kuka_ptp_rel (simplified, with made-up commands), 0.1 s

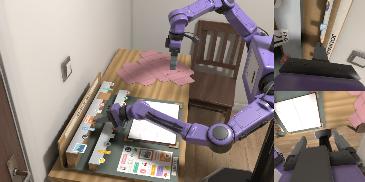R joints 136 7 60 78 108 101 -156, 489 10 276, 0 0 -100, 0 -100 0, 94. L joints 59 39 122 71 11 39 128, 791 298 106, 93 0 -38, 38 -1 93, 0. Torso joints 725. Base. Camera 455 1256 919, 14 -82 -55, -98 -18 2

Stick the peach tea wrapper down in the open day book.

L: PTP_REL {A1 0.40, A2 -0.01, A3 -0.10, A4 -0.01, A5 0.34, A6 0.26, A7 -0.35}
L: GRIP(0.0)
